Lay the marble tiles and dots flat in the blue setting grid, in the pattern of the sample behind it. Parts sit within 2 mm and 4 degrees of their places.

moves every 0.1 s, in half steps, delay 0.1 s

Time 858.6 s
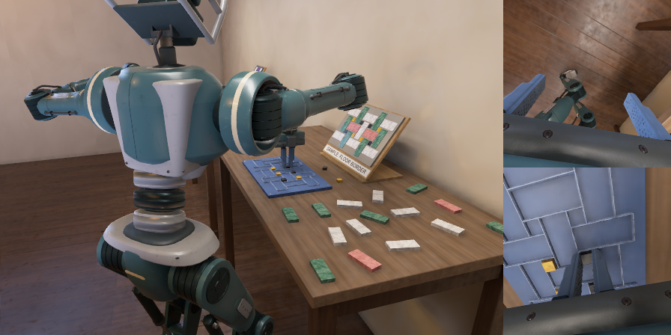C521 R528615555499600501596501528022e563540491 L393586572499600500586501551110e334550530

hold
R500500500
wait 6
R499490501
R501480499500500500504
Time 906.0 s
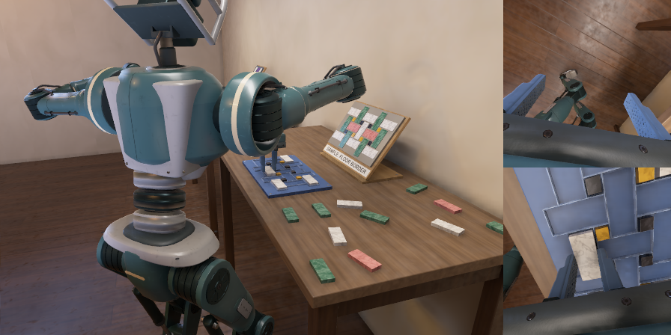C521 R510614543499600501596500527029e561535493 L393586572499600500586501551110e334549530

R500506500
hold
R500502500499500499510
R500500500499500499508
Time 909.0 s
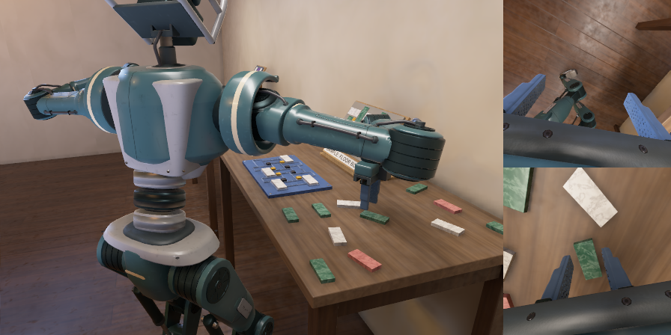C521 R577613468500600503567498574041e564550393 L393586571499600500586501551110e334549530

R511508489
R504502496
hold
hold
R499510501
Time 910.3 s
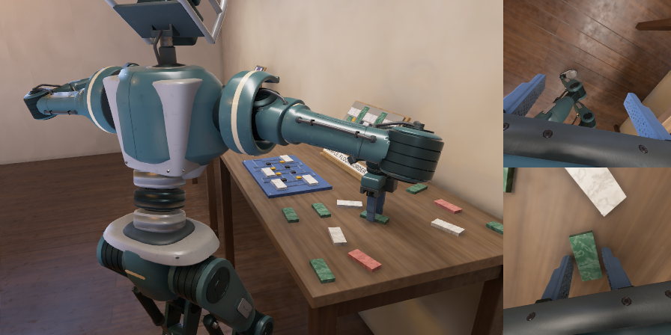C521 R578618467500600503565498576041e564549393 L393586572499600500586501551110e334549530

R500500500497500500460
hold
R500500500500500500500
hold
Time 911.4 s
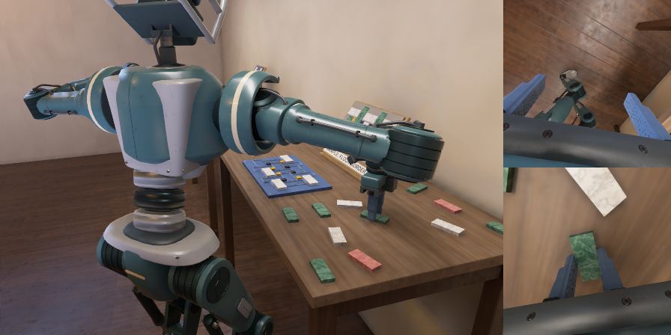C521 R578617467500600502565499576029e564549393 L394586572499600500586501551110e334549530

R468462536500478500500
R451468559500470500500
R437480573500464500500
R431490578500462500500
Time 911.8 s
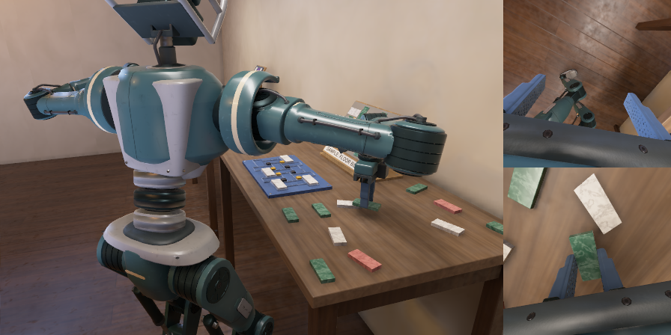C521 R570610476500600502551499586029e571545402 L393586571499600500586501551110e334549530

R429496579500462500500
R429498579501462501500e538462608
R429500579501462501500e531458615
R431500578501464501500e519460621
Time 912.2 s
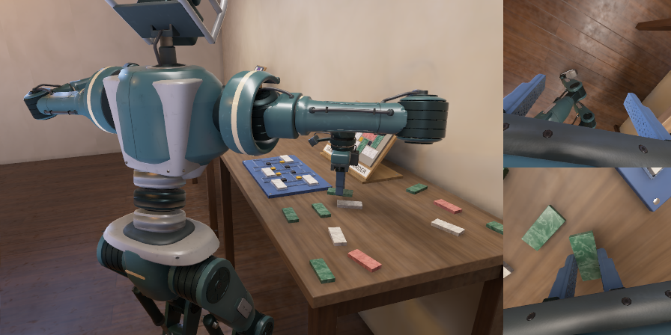C521 R556609492500600501525499597029e580537425 L394586572499600500586501551110e334549530

R429500579500464500500
R429500579500462500500
R429502577501462501500
R434504570501462501500
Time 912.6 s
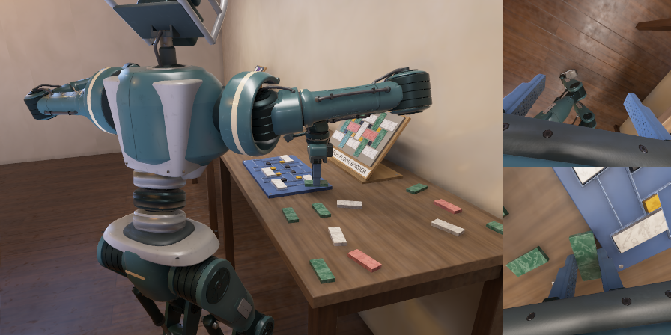C521 R541610508500600500498500600029e580531451 L393586572499600500586501551110e334549530

R444506560501464501500
R461506543501472501500
R477506525500480500500
R491504511500488500500
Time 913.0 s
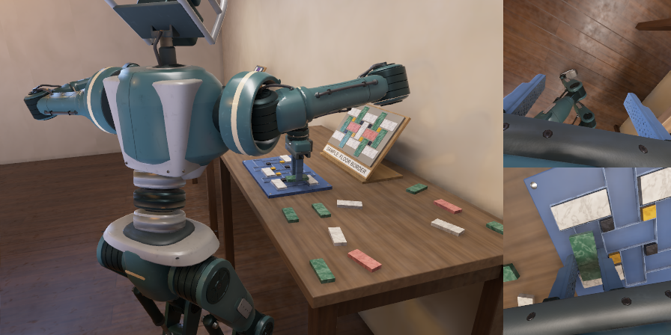C521 R531611519499600501476499597029e577531466 L393586572499600500586501551110e334549530

R497500503
hold
hold
R501508499
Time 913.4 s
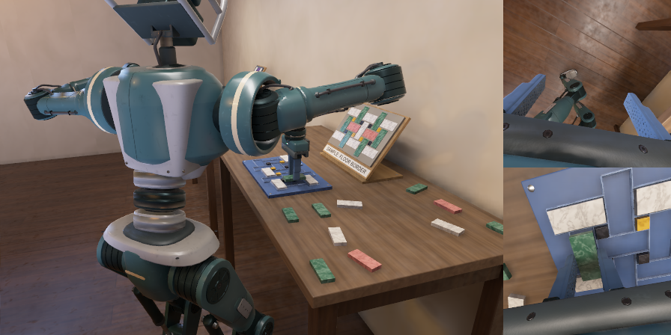C521 R530611520499600501472499596029e577531466 L393586572499600500586501551110e334549530

R501516499501500499500
R501518499
R500514500
R500510500e497496506
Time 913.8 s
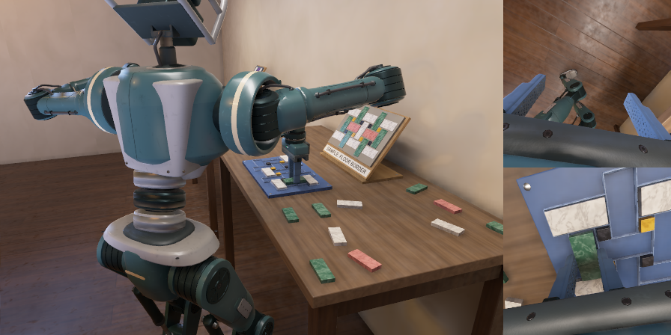C521 R530614520500600501472499596029e577533467 L393586572499600500586501551110e334549530

R500506500e497496506
hold
R500500500500502500510
R500500500500502500508
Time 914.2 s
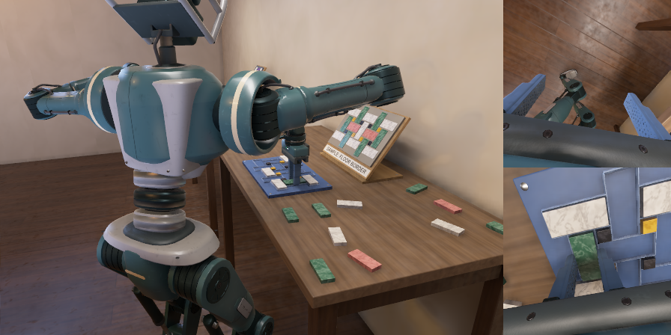C521 R530615520500600501473499596031e576532467 L393586572499600500586501551110e334549530

R500500500
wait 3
R500490500
R503480497500500500504
R519476485500508500500
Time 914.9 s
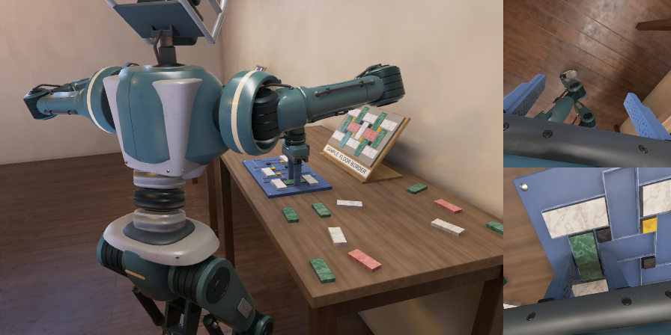C521 R530614520500600501473499596037e577532466 L393586572499600500586501551110e334549530

R536480468500516500500
R555486447500522500500
R570490435500524500500
R578494428500524500500
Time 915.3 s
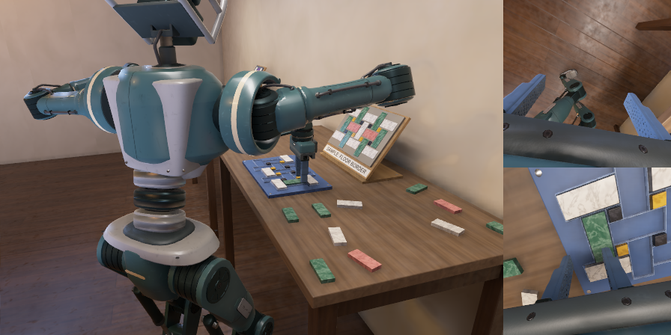C521 R539610512500600502485498599041e580532450 L393586572499600500586501551110e334549530

R576498426500524500500
R576502426499526501500
R575506428497526500500
R569512433499526499500
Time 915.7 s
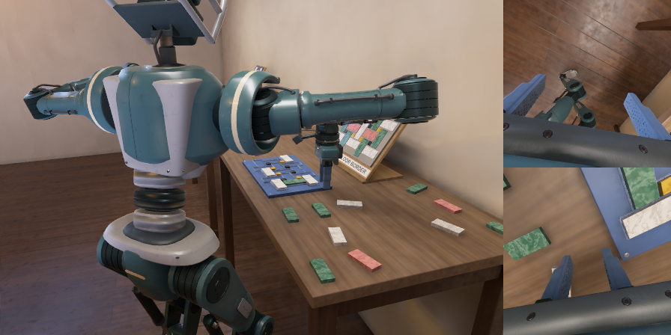C521 R555610497499600502503498600041e580537424 L393586572499600500586501551110e334549530

R559516443500524500500
R543516458500520500500
R524514476499514499500
R510508490
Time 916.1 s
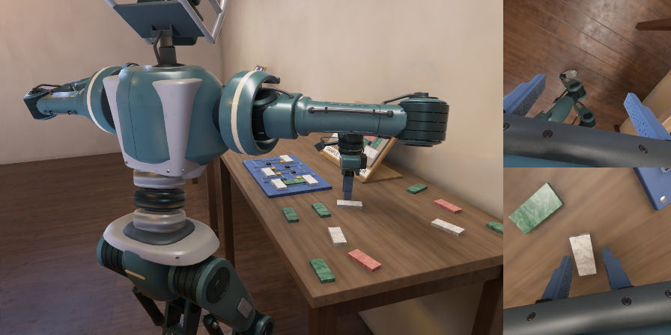C521 R566613486499600502519498598041e576541412 L393586571499600500586501551110e334549530

hold
hold
hold
R500510500
R500518500
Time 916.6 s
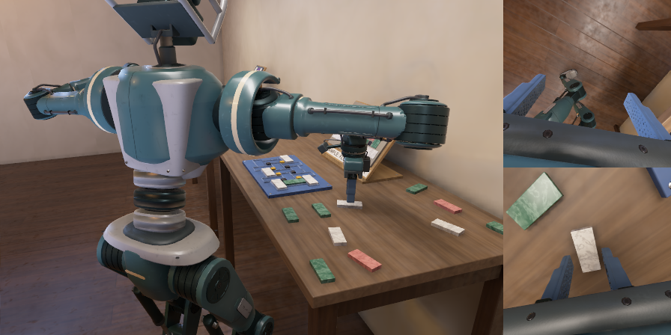C521 R566613486500600502520498598041e576542412 L393586572499600500586501551110e334549530

R500520500
R499516501
R500512500500502500500
R500508500
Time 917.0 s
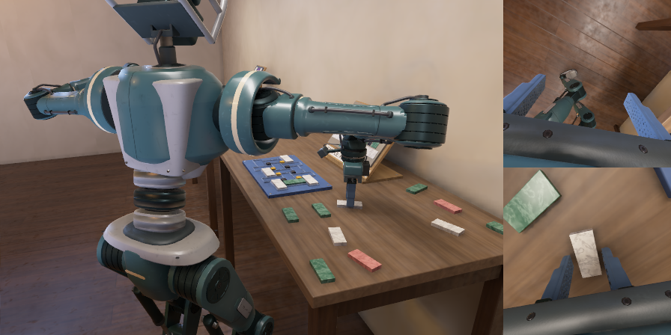C521 R566617486500600502521498598041e576542413 L393586572499600500586501551110e334549530

R500504500
hold
hold
R500500500500500500460
hold
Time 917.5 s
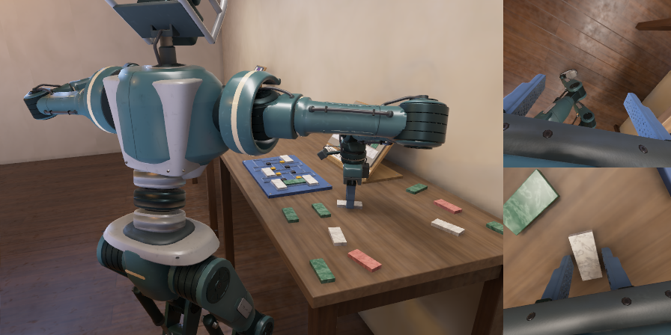C521 R566618486500600502521498598041e576542413 L393586572499600500586501551110e334549530

R500502500
hold
hold
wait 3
R500490500
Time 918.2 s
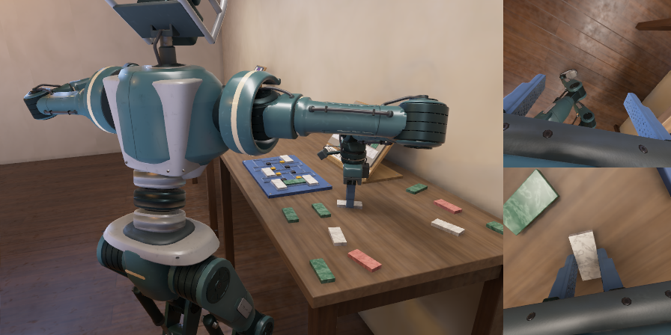C521 R566618486500600502521498598029e576542413 L393586572499600500586501551110e334549530

R497478503500498500500
R484466521500494500500
R471462542500488500500
R455470566500484500500
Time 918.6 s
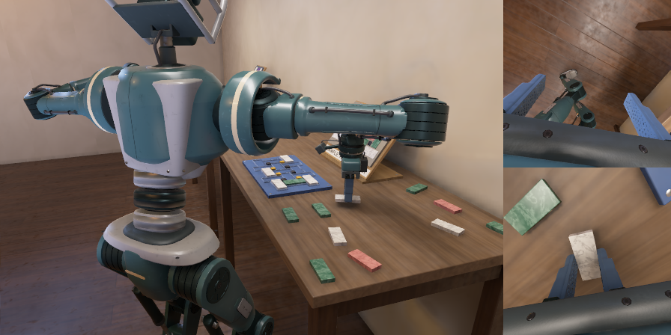C521 R563612490500600502517498599029e578540417 L393586571499600500586501551110e334549530

R443480583500482500500
R436490589500482500500e516468620
R436494589501482501500e505470620
R438498588501482501500
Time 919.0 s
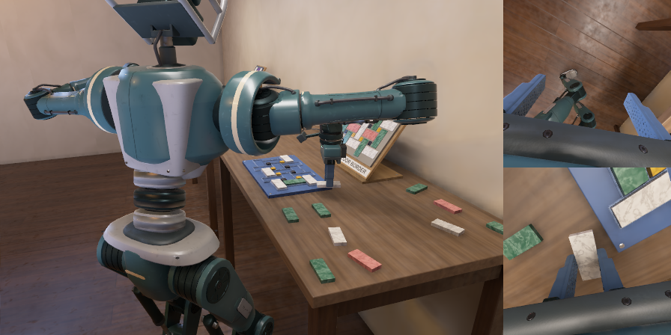C521 R551609507500600501504499600029e581534441 L393586572499600500586501551110e334549530

R436498587501482501500
R435500588500480500500
R436500587500482500500
R435500588501482501500
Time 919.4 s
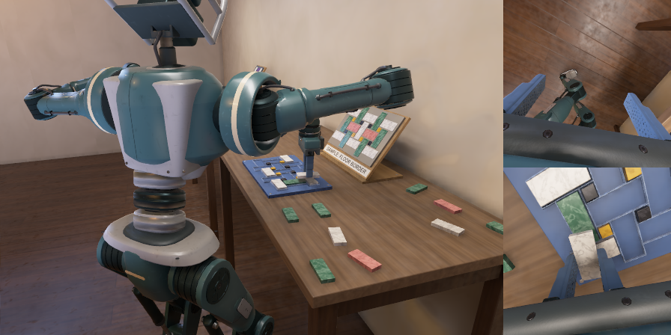C521 R538609526500600500490500600029e577533465 L393586572499600500586501551110e334549530

R438502588501482501500e457498597
R442506578501480501500
R449506568501482499500
R465506548501486499500
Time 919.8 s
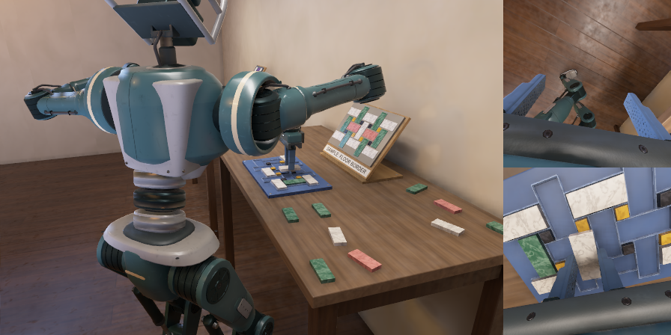C521 R526610542500600501477499597029e568533484 L393586572499600500586501551110e334549530

R480506528500490500500
R493504513501494501500
hold
hold
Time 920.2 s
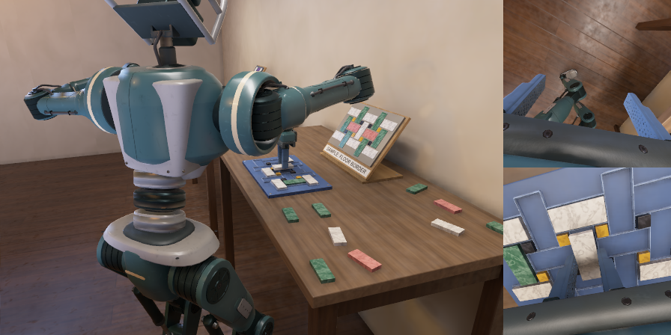C521 R523611546499600501472499596029e565534488 L393586572499600500586501551110e334549530

hold
R500508500
R500514500500500497500
R500516500
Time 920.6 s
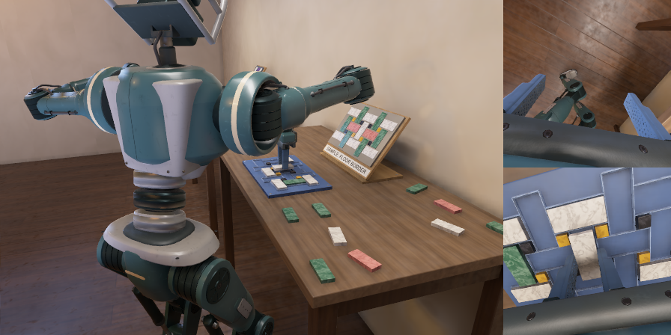C521 R523612546500600501472499596029e565535488 L393586572499600500586501551110e334549530

R500514500
R500510500
R500506500
hold
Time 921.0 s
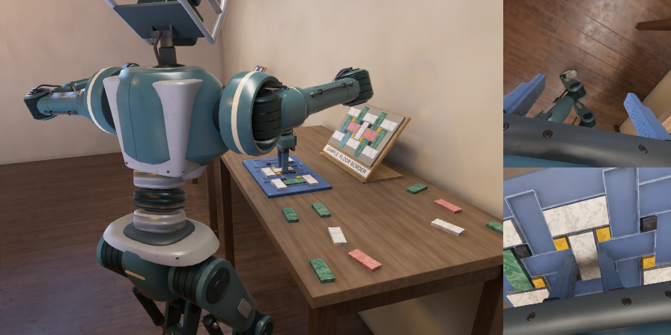C521 R523615546501600501472499596029e565536489 L393586572499600500586501551110e334549530

R500502500500500500510
R500500500500500500508
hold
R500500500
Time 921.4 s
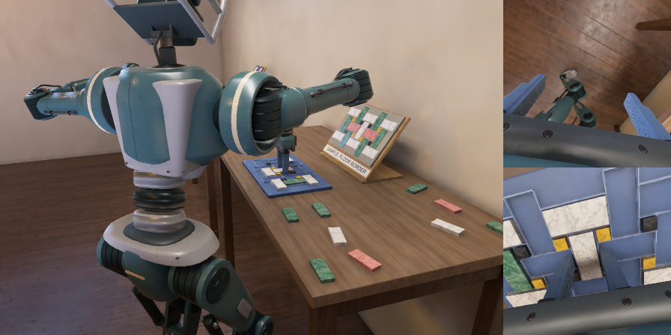C521 R523615546501600501472499596037e565536489 L393586572499600500586501551110e334549530

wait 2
R500490500
R504480499500502500504
R524476488500512500500
R549480473500522500500
R574484456500530500500
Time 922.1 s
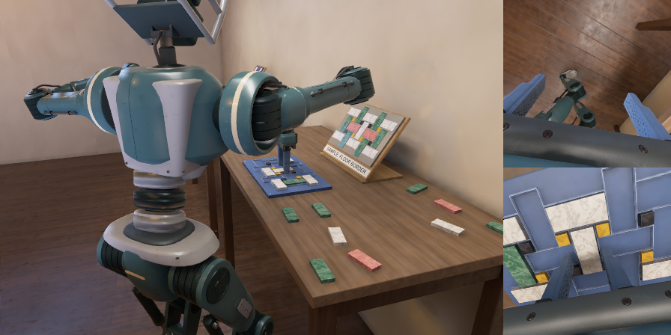C521 R526611545501600501478499597041e568534484 L393586572499600500586501551110e334549530

R591490445500534500500e547488416
R600494439500536500500e544488407
R603498439500536500500
R600498442500534500500
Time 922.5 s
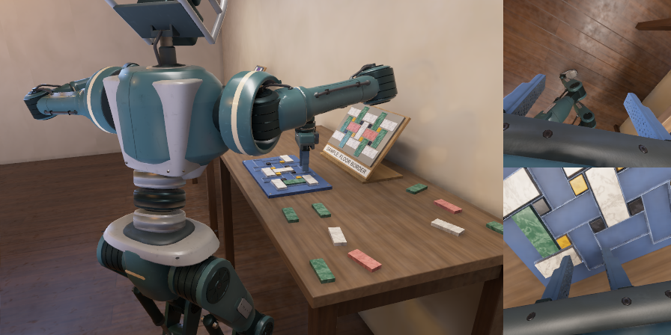C521 R545609533500600502502498600041e577532465 L393586572499600500586501551110e334549530

R600500439500534500500
R600500439500536500500
R601500441499536499500
R601500441499536499500
